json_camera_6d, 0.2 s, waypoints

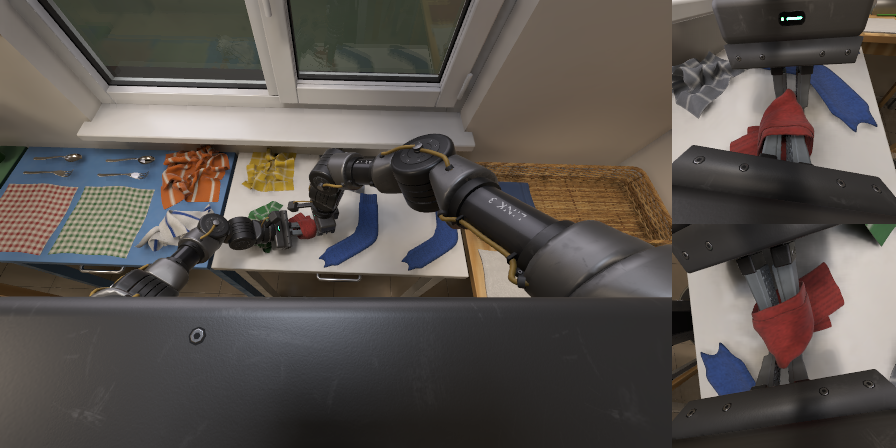R -53 18 866, -15 48 86, -29 -86 43, 11. L -85 13 861, 86 -6 51, 18 96 -19, 8. Base. Head 0 64. Camera 1604, 0 -44 -90
{"right": {"position": [-0.053, 0.018, 0.866], "rotation": [-0.946, 0.181, -0.268, -0.285, -0.857, 0.429], "gripper": 0.011}, "left": {"position": [-0.085, 0.013, 0.861], "rotation": [0.476, -0.258, -0.841, 0.184, 0.964, -0.191], "gripper": 0.008}, "base": [0.000, 0.000, 0.000], "head": [0.001, 1.121]}

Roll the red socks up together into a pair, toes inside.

{"right": {"position": [-0.055, 0.017, 0.866], "rotation": [-0.947, 0.180, -0.268, -0.283, -0.859, 0.426], "gripper": 0.009}, "left": {"position": [-0.086, 0.016, 0.860], "rotation": [0.474, -0.259, -0.841, 0.178, 0.964, -0.197], "gripper": 0.011}, "base": [0.000, 0.000, 0.000], "head": [0.001, 1.121]}
